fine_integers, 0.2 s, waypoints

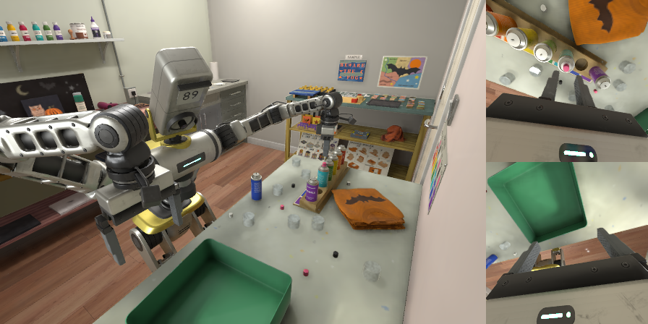R 358 -298 312, 0 0 -100, 0 -100 0, 110. L 379 478 197, 1 0 -100, 32 -95 0, 31. Base. Camera 718 -447 632, -58 68 -45, 77 64 -4
35773,-29788,31225,-31416,2,-5,11000,37886,47761,19738,31006,5026,156,3064,0,0,0

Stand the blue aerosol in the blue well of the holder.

35782,-29786,31183,-31413,1,2,11000,37903,47730,20966,31098,5051,352,3064,2,1,0
